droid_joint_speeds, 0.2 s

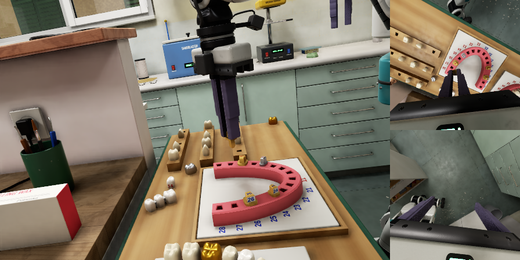R joints 148 62 -127 98 -64 102 -150, 407 -374 261, 0 0 -100, 0 -100 0, 128. L joints 63 113 -59 111 102 -91 -103, 262 548 128, 0 -1 -100, -97 23 0, 13. Torso joints 353. Base. Camera -113 957 322, 72 -62 -31, -68 -72 -16

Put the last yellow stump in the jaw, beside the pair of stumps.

[-0.01, 0.01, -0.01, 0.02, -0.01, -0.01, 0.01, 0.00, 0.18, 0.42, -0.41, -0.41, 0.03, 0.06, -1.90, 1.00, 0.007, 0.000, 0.000, 0.00]
